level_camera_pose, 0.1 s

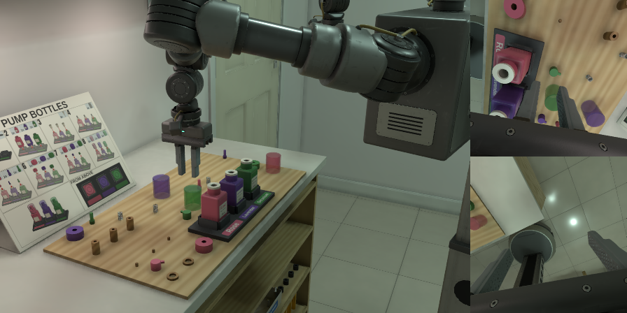R 309 296 1595, 0 100 0, 64 0 77, 110. L -109 450 1079, 1 100 0, -91 1 41, 26. Base. Camera 595, 0 36 93, 100 0 0
R577574649500600500564500577110 L473612520501600500409501541026 B500500500

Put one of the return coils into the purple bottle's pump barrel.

L461621526500600500409500541026
